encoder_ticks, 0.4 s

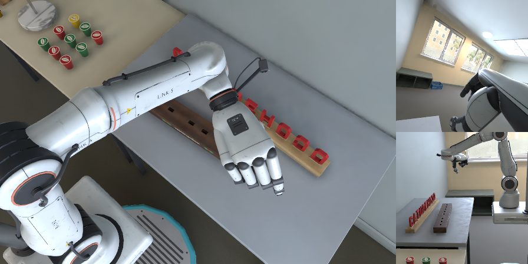R joints 4 5 109 -104 119 95, 456 -279 340, -5 -56 -82, -51 -69 51, 40, tips 22 21 177, 22 102 178, 9 62 105, -14 57 94, -31 55 84. Torso joints 530. Base. Camera 193 -308 1035, 31 30 -90, 66 -75 -2
2094,2108,3293,864,3405,3126,40,22,21,177,22,102,178,9,62,105,-14,57,94,-31,55,84,530,0,0,2048

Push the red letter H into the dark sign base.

2061,2107,3327,899,3224,3021,20,22,38,177,22,94,178,9,62,106,-14,57,94,-30,55,84,530,0,0,2048
